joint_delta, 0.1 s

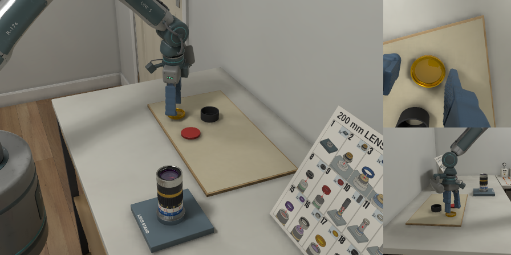R joints -14 44 91 8 41 41, 633 171 49, 6 10 -99, 54 84 12, 65. Torso joints 163. Base. Camera 172 -1038 757, 33 78 -53, 92 -40 0

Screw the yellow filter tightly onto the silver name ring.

R498510493509498465500 B500500500
